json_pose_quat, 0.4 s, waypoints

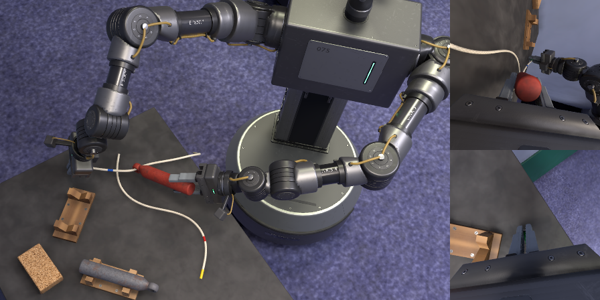R 514 -663 26, 2 -36 -93, -92 -37 13, 6. L 523 -372 86, 5 -94 -33, -14 -33 93, 35. Camera 1231 -226 1524, -50 -2 -86, -19 98 8
{"right": {"position": [0.514, -0.663, 0.026], "rotation": [0.149, 0.821, -0.540, 0.110], "gripper": 0.006}, "left": {"position": [0.523, -0.372, 0.086], "rotation": [0.577, 0.813, -0.043, 0.061], "gripper": 0.035}}

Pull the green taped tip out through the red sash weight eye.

{"right": {"position": [0.549, -0.715, 0.024], "rotation": [0.225, 0.785, -0.558, 0.151], "gripper": 0.000}, "left": {"position": [0.523, -0.371, 0.090], "rotation": [0.585, 0.808, -0.042, 0.060], "gripper": 0.000}}
